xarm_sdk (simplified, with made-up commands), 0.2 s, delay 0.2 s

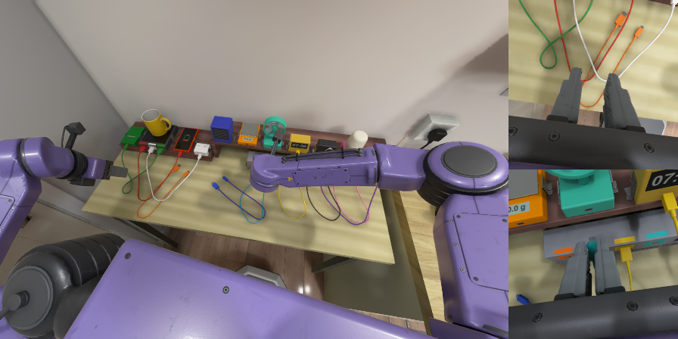R 511 75 137, 72 8 -69, 11 -99 0, 11. L 297 495 197, 43 5 -90, 11 -99 0, 28. Base. Head 16 57. Camera 118 19 680, 52 15 -84, 28 -96 0
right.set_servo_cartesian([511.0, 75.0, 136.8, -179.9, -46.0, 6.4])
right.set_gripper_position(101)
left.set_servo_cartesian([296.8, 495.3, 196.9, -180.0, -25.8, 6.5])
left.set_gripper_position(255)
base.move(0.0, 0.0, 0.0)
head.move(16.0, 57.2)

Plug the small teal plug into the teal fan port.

right.set_servo_cartesian([517.2, 75.3, 135.9, -179.9, -46.0, 6.9])
right.set_gripper_position(1)
left.set_servo_cartesian([296.4, 495.4, 196.6, -180.0, -25.8, 6.5])
base.move(0.1, 0.0, 0.0)
